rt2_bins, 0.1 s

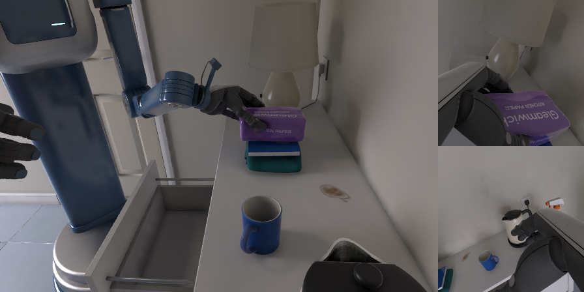R 714 -155 1150, -5 79 -61, 100 9 4, 136, tips 21 -16 175, 30 148 177, 6 149 178, -18 150 173, -40 147 146. L 614 428 929, 59 52 -62, 66 -76 0, 83, tips 22 -16 177, 30 -119 178, 6 -120 178, -18 -120 173, -39 -121 155. Camera 1152 -142 1281, -70 52 -49, 63 77 -8

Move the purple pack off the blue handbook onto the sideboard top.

0 128 128 128 128 128 128 0 128 128 128 128 128 128 128 128 128 128 128 128 128 128 128 137 124 136 128 128 128 136 128 130 129 128 128 128 128 128 128 128 129 128 128 129 128
